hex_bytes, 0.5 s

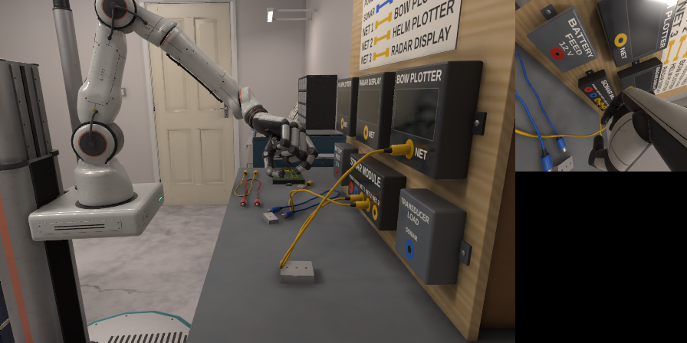R 79 210 820, -1 81 -59, 86 -30 -42, 14, tips 25 41 154, 25 92 157, 9 61 105, -14 57 94, -30 55 85. Base. Camera 1175, 0 23 97, 100 1 0

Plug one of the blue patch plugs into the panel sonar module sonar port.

9785368B7CF1762A0FE6A800800800800800800800800800800800800800800800800800800
